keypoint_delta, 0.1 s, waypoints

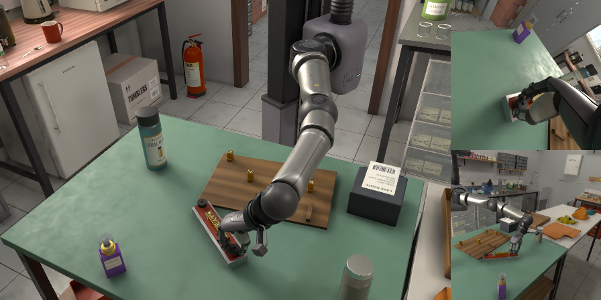R -15 707 586, 0 100 1, -88 0 48, 18, tips 13 23 104, 20 53 106, 6 54 105, -9 36 47. Base. Camera 749, -3 59 80, 100 5 0

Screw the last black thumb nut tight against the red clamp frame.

R499500499499501502507501497t500500500i500500500m500500500r500500500 B500499500
